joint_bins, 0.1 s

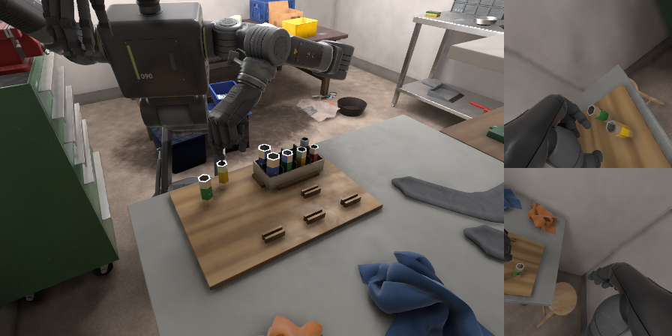R joints 143 21 -84 99 -84 97 -102, 437 -15 337, 0 0 -100, 100 0 0, 96, tips 15 -12 123, 21 106 124, 4 106 125, -13 107 122, -28 104 102. L joints 89 62 -62 113 89 -69 -10, 505 216 122, 16 7 -98, -54 84 -3, 22, tips 15 -21 124, 15 -73 125, 6 -43 74, -10 -40 66, -21 -40 59. Torso joints 172. Camera 1013 225 467, -79 5 -61, 8 100 -2

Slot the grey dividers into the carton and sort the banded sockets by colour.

128 128 128 128 128 128 128 255 128 128 128 128 128 128 128 128 128 128 128 128 128 128 128 128 119 126 124 124 129 118 58 128 128 128 128 128 128 128 128 128 128 128 128 128 129 129 128
